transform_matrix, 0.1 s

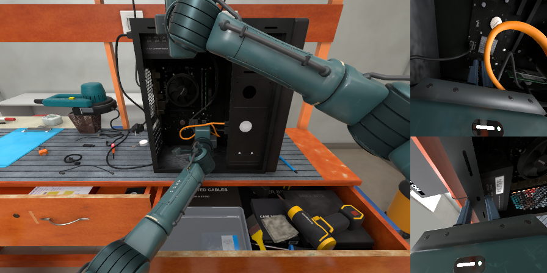R 628 76 1377, 96 29 2, 2 0 -100, 30. L 762 7 1047, 100 -2 1, -1 0 100, 5. Base. Head 0 29. Camera 119 0 1362, 88 0 -48, 0 -100 0
right matrix: 0.291 0.018 0.957 0.628 -0.957 0.004 0.291 0.076 0.001 -1.000 0.018 1.377; gripper: 0.030
left matrix: 0.017 -0.010 1.000 0.762 1.000 0.001 -0.017 0.007 -0.001 1.000 0.010 1.047; gripper: 0.005
base: 0.000 0.000 0.000
head: 0.001 0.498

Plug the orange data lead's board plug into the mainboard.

right matrix: 0.290 0.017 0.957 0.629 -0.957 0.006 0.290 0.075 -0.001 -1.000 0.018 1.368; gripper: 0.000
left matrix: 0.008 -0.005 1.000 0.768 1.000 0.002 -0.008 0.008 -0.002 1.000 0.005 1.047; gripper: 0.000
